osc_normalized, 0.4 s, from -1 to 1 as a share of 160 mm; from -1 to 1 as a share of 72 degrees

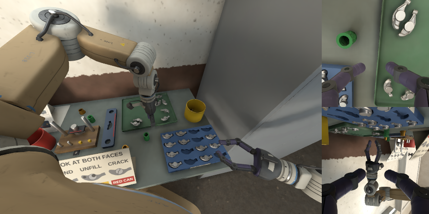R 340 -92 948, 8 98 -17, -100 9 0, 28, tips 0 -23 146, 0 22 147. L 379 218 892, 0 0 -100, 73 69 0, 30, tips 0 24 146, 0 -23 147. Base. Head 25 47. Camera 96 32 1347, 62 29 -73, 42 -91 0

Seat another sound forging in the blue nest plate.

[0.000, 0.000, 0.000, 0.000, 0.000, 0.000, 0.57, 0.000, 0.000, 0.000, 0.000, 0.000, 0.000, 0.022, 0.253, -0.016, 0.001, 0.001, 0.590, 0.52, 0.000, 0.000, 0.000, 0.000, 0.000, 0.000, 0.000, 0.000, 0.000, 0.000, 0.000]
